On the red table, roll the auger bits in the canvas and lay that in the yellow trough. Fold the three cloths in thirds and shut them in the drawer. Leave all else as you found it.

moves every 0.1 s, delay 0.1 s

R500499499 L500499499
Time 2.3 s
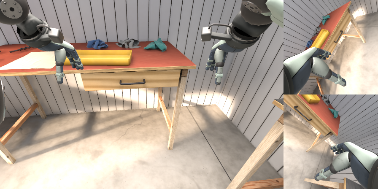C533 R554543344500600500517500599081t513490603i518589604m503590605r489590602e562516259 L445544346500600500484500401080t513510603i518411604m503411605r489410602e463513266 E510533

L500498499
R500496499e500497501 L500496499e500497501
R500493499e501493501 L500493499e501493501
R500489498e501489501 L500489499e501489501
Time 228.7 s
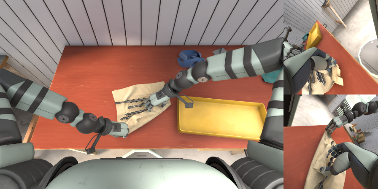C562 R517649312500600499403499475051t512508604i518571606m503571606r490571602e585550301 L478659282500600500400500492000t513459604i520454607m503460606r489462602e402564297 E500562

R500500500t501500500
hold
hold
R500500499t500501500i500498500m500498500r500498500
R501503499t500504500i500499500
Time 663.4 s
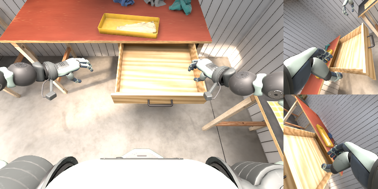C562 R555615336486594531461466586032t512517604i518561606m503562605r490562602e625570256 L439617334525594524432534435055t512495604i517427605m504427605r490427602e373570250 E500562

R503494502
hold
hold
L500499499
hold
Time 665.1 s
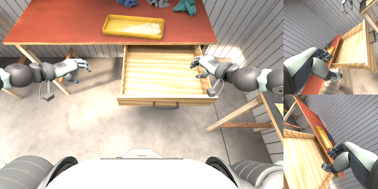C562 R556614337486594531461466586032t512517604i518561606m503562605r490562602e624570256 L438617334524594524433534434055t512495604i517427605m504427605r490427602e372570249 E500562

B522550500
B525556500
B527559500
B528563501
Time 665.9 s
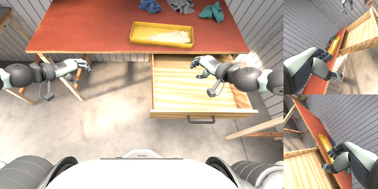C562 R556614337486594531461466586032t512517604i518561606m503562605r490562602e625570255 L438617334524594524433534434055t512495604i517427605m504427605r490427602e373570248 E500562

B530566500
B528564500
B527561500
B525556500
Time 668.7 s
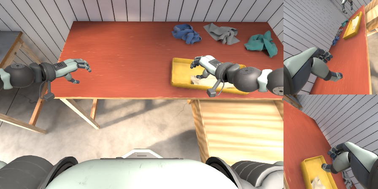C562 R556614337486594531461467586032t512517604i518561606m503562605r490562602e625570255 L438617334524594524433534434055t512495604i517427605m504427605r490427602e373570248 E500562

B564499500
B562499500
B560499501
B558499500
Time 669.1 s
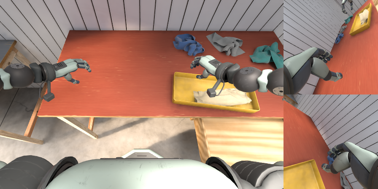C562 R556614336486594530461467586032t512517604i518561606m503562605r490562602e625570255 L438617333524594524433534434055t512495604i517427605m504427605r490427602e373570248 E500562

B556499500
B553499500
B549499500
B543499500
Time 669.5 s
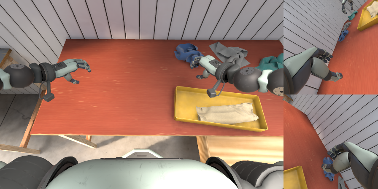C562 R556614336486594530461467586032t512517604i518561606m503562605r490562602e625570255 L438617333524594524433534434055t512495604i517427605m504427605r490427602e373570248 E500562

B538499500
B533500500
B528500500
B521500500
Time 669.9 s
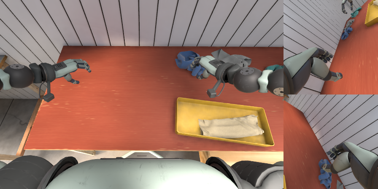C562 R556614336486594531461466586032t512517604i518561606m503562605r490562602e625570254 L438617333524594524433534434055t512495604i517427605m504427605r490427602e373570247 E500562

B515499500
B509499500
hold
hold
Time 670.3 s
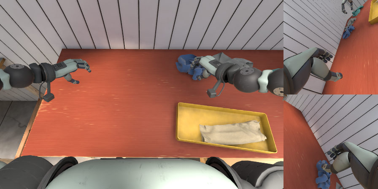C562 R556614336486594530461467586032t512517604i518561606m503562605r490562602e625570254 L438617333524594524433534434055t512495604i517427605m504427605r490427602e373570247 E500562

hold
hold
hold
hold
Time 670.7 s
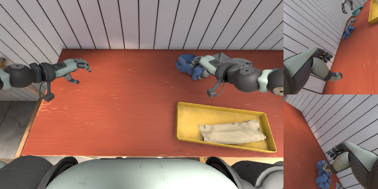C562 R556614337486594531461466586032t512517604i518561606m503562605r490562602e625570256 L438617334524594524433534434055t512495604i517427605m504427605r490427602e373570249 E500562

hold
hold
hold
E487495
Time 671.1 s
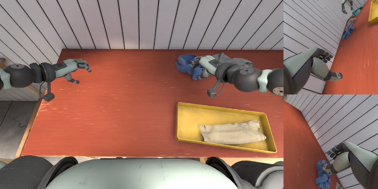C562 R556614336486594531461466586032t512517604i518561606m503562605r490562602e625570255 L438617334524594524433534434055t512495604i517427605m504427605r490427602e373570248 E500562

E462484
E430470
E408460
E404459
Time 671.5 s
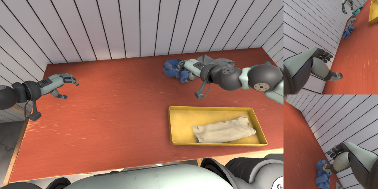C557 R532615345480594527443466575032t512517604i518561606m503562605r490562602e617572281 L418618316518594529449534421055t512495604i517427605m504427605r490427602e373572219 E487557

E423467
hold
hold
hold
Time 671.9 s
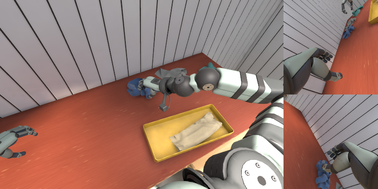C550 R502617348474594521426466558032t512517604i518561606m503562605r490562602e601574308 L399620291510594532471534411055t512495604i517427605m504427605r490427602e381574185 E472550

hold
hold
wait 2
R506506505t500498500i500502499m500502500r500502500
R511513512500501500500
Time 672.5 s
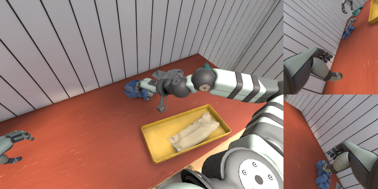C550 R501617348473594520425466557032t512517604i518561606m503562605r490562602e601574309 L399621290510594532472534410055t512495604i517427605m504427605r490427602e382574184 E472550

R517520519500502500500i500502500
R521524524500502499500
R524527527500502499500
R524527526500502500500
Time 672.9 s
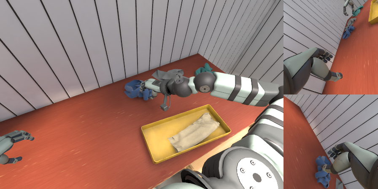C550 R508626357475595521426467559036t512515604i518564605m503564605r490564602e603576306 L399620290510594532472534410055t512495604i517427605m504427605r490427602e381574184 E472550

R524527526500502500500
R523527526500502500500
R522526526500502499500
R522526526499503499500
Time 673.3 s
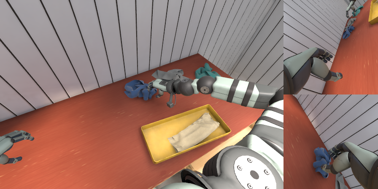C550 R518638368475595521428468561036t512515604i518564605m503564605r490564602e603578306 L399620290510594532472534410055t512495604i517427605m504427605r490427602e381574184 E472550

R521525524
R518522521500502500500
R515517516
R510511511
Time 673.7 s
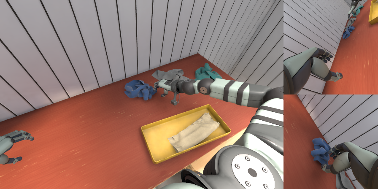C550 R526648378477595521430469564036t512515604i518564605m503564605r490564602e600579309 L399620290510594532472534410055t512495604i517427605m504427605r490427602e381574184 E472550

R506505505
hold
hold
hold
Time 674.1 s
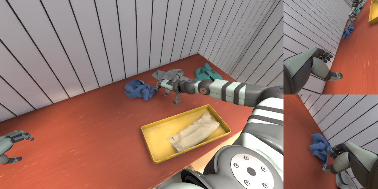C550 R528650380477595521430469564036t512515604i518564605m503564605r490564602e600580310 L399620290510594532472534410055t512495604i517427605m504427605r490427602e381574184 E472550

hold
hold
R500499500
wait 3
R497501500
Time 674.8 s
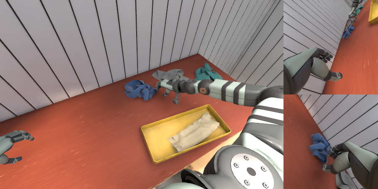C550 R528650381477595521430469564036t512515604i518564605m503564605r490564602e600580310 L399620290510594532472534410055t512495604i517427605m504427605r490427602e381574184 E472550

R493503502499499499500
R490506503499497499500
R488507505499496499500
R487508505499496498500
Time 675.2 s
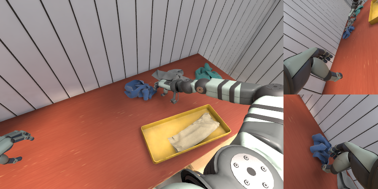C550 R524652382477596519427470562036t512515604i518564605m503564605r490564602e596581313 L399620290510594532472534410055t512495604i517427605m504427605r490427602e381574184 E472550

R486507505499496498500
R487507505499496499500
R488508505499497499500
R488510505499497499500
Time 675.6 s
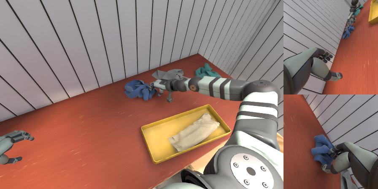C550 R519656385478596516423473558036t512515604i518564605m503564605r490564602e590582318 L399620290510594532472534410055t512495604i517427605m504427605r490427602e382574184 E472550

R489512504499497499500e485509510
R492513503500498499500
R495514502500499499500
R496514501500499499500
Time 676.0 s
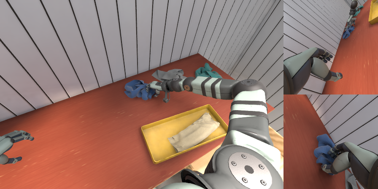C550 R515661386480597515421475556036t512515604i518564605m503564605r490564602e585585321 L399620290510594532472534410055t512495604i517427605m504427605r490427602e382574183 E472550

R497513500
R498510500
R499507500499500500500
hold
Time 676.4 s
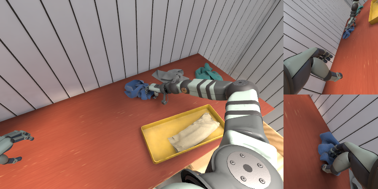C550 R514666387480597514421476556036t512515604i518564605m503564605r490564602e582587323 L399620290510594532472534410055t512495604i517427605m504427605r490427602e382574183 E472550

hold
hold
Rt500503501i500496500m500497501r500497500
R500500500t500505501i500494500m500496501r500495500
Rm500495500r500495500
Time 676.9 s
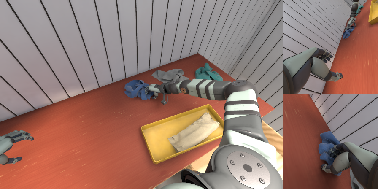C550 R514666387480597513421476556032t512517605i518561606m503561606r490562602e582587323 L399620290510594532472534410055t512495604i517427605m504427605r490427602e382574184 E472550

Rt500505500i500494500m500494500r500495500
Rt500506500i500494500m500494500r500495500
Rt500506500i500494500m500495500r500495500
Rt500505500i500494500m500494500r500495500
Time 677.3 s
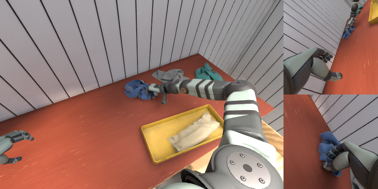C550 R514666387480597513420476556018t512523605i518554606m503555606r490556602e582587323 L399620290510594532472534410055t512495604i517427605m504427605r490427602e382574184 E472550

Rt500506500i500494500m500494500r500495500
Rt500506500i500494500m500494500r500495500
Rt500506500i500494500m500494500r500495500
Rt500506499i500493499m500494499r500495500
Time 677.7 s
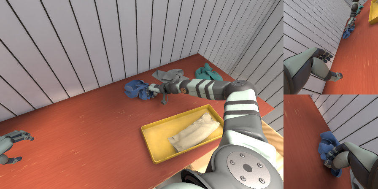C550 R514666387480597513420476556006t512529605i518548606m503548606r490550602e582587323 L399620290510594532472534410055t512495604i517427605m504427605r490427602e382574184 E472550

Rt500507499i500493499m500494499r500495500
Rt500507499i500493498m500494499r500495500
Rt501505499i500493498m500494499r500494500
Rt501503499i499497499m500494499r500494500
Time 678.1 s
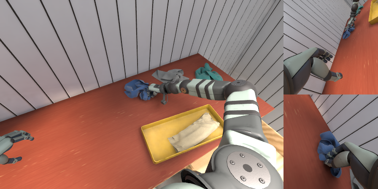C550 R514666387480597513421476556002t512530606i519544606m503544606r490544603e582587323 L399620290510594532472534410055t512495604i517427605m504427605r490427602e382574184 E472550

Rt501513496i498494498m500496498r500494500
Rt503529488i497485494m501493496
Rt506541477i497477488m501489493
Rt507544473i496474486m502487492
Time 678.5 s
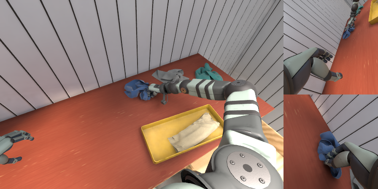C550 R514666387480597513421476556000t513530606i520543606m504543606r489541604e582587323 L399620290510594532472534410055t512495604i517427605m504427605r490427602e382574184 E472550

Rt506545472m501486492r502492495
Ri496475486
Ri496474485
Rr502494497
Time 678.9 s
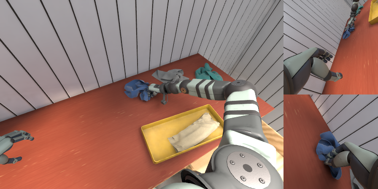C550 R514666387480597513420476556000t511531606i518544606m502542606r490539602e582587323 L399620290510594532472534410055t512495604i517427605m504427605r490427602e382574184 E472550

hold
hold
hold
R500501499
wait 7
R500492498501499500500
R500482497
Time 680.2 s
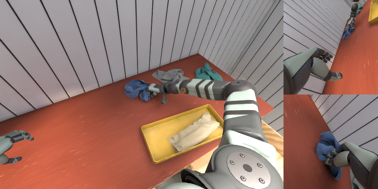C550 R514665387480597514420476555000t512531606i518544606m502542606r490539603e582587323 L399620290510594532472534410055t512495604i517427605m504427605r490427602e382574184 E472550

R499470495502499502500
R497463493502499503500
R495460491502499503500
R493461490502498503500
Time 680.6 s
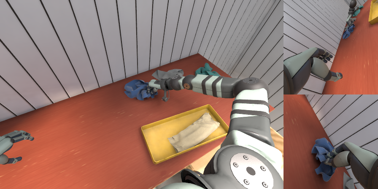C550 R512652385477596516420472554000t512531606i518544606m502542606r490539602e588581320 L399620290510594532472534410055t512495604i517427605m504427605r490427602e382574183 E472550

R492461488502497504500
R491462488503496505500
R490463487503496505500
R490463487502496504500e508496493 Le499498501
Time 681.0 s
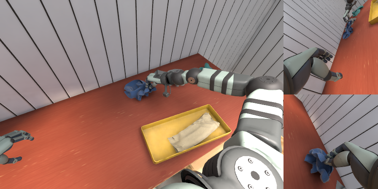C550 R508636380470594518420465548000t512531606i518544606m502542606r490539602e593577316 L399620290510594532472534410055t512495604i517427605m504427605r490427602e382574184 E472550

R490463487502496504500
R490464487502496504500
R489462487503497505500
R490463487502497505500
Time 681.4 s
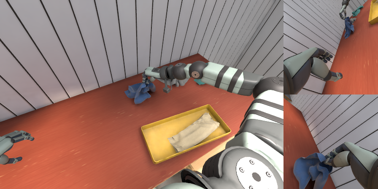C550 R504621375464591519420459543000t512531606i518544606m502542606r490539602e596575314 L399621290510594532472534410055t512495604i517427605m504427605r490427602e382574184 E472550

R490463487502496505500
R489464486502496505500
R488464484503496505500
R486466483503495505500
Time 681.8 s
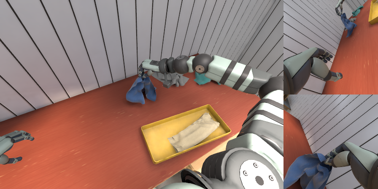C550 R499606369456588520421452537000t512531606i518544606m502542606r490539602e597572312 L399621290510594532472534410055t512495604i517427605m504427605r490427602e382574184 E472550

R484468481502495505500
R482470479501495505500
R481472478501495505500
R480473477502494505500
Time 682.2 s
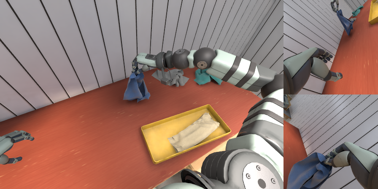C550 R491594361449584519422446530000t512531606i518544606m502542606r490539602e597570313 L399621290510594532472534410055t512495604i517427605m504427605r490427602e382574184 E472550

R480474477502494505500
R480474477501494505500t507544472
R480474477501494505500
R480474477501494505500
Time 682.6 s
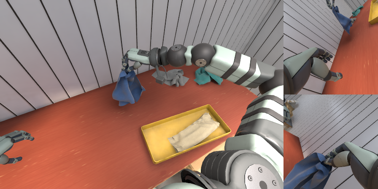C550 R482583352442580516423440523000t512531606i518544606m502542606r490539602e594568315 L399621290510594532472534410055t512495604i517427605m504427605r490427602e382574184 E472550

R480474477502495505500e490495508
R480474477502495505500e488496509
R480474477501494505500
R480474477501494504500
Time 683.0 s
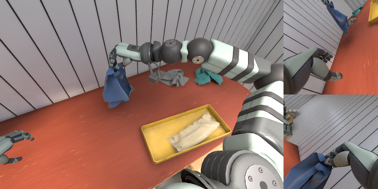C550 R474573343436575513426434516000t512531606i518544606m502542606r490539602e590565318 L399621290510594532472534410055t512495604i517427605m504427605r490427602e382574184 E472550

R481475478501495504500
R484479481501496504500
R488483485501496504500
R492488489501497503500
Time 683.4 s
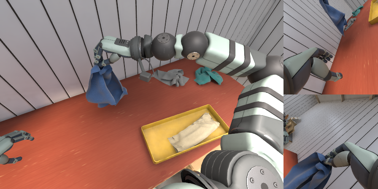C550 R466564335431572509429430510000t512531606i518544606m502542606r490539602e585561321 L399621290510594532472534410055t512495604i517427605m504427605r490427602e382574184 E472550

R496493494
hold
hold
hold
